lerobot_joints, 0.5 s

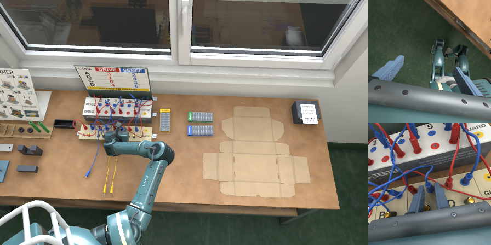R joints 96 43 -126 98 -147 60 -73, 598 -290 804, 69 -28 -67, -37 -93 0, 23. L joints 18 127 25 129 -34 96 -135, 226 271 1116, 0 0 -100, 0 -100 0, 110. Torso joints 312. Base. Camera -121 -360 2196, 42 -16 -89, -34 -94 1
{"right_j1.pos": 96.1, "right_j2.pos": 42.7, "right_j3.pos": -125.7, "right_j4.pos": 98.3, "right_j5.pos": -146.9, "right_j6.pos": 59.8, "right_j7.pos": -72.6, "right_grip.pos": 21, "left_j1.pos": 18.0, "left_j2.pos": 126.7, "left_j3.pos": 25.1, "left_j4.pos": 129.1, "left_j5.pos": -34.2, "left_j6.pos": 96.2, "left_j7.pos": -135.0, "left_grip.pos": 100, "t1.pos": 311.9, "forward.pos": 0.0, "left.pos": 0.0, "turn_left.pos": 0.0}

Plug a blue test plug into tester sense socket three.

{"right_j1.pos": 105.3, "right_j2.pos": 46.4, "right_j3.pos": -123.3, "right_j4.pos": 107.2, "right_j5.pos": -125.2, "right_j6.pos": 64.0, "right_j7.pos": -81.1, "right_grip.pos": 21, "left_j1.pos": 18.0, "left_j2.pos": 126.7, "left_j3.pos": 25.1, "left_j4.pos": 129.2, "left_j5.pos": -34.3, "left_j6.pos": 96.2, "left_j7.pos": -135.0, "left_grip.pos": 100, "t1.pos": 312.4, "forward.pos": 0.0, "left.pos": -0.1, "turn_left.pos": 0.0}
